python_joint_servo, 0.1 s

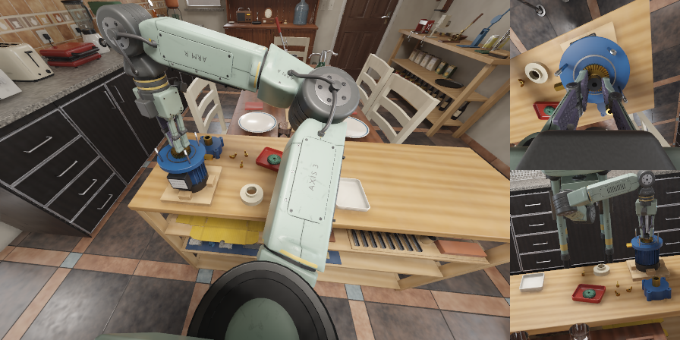R joints 21 116 -72 98 -61 102 105, 601 261 194, 0 0 -100, 36 93 0, 22. Torso joints 601. Base. Head 5 47. Camera 235 7 490, 68 6 -73, 9 -100 0
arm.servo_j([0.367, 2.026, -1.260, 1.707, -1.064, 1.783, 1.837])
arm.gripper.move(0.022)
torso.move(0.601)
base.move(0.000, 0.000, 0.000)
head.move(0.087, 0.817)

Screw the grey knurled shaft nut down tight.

arm.servo_j([0.371, 2.037, -1.266, 1.706, -1.055, 1.774, 2.346])
arm.gripper.move(0.000)
torso.move(0.600)
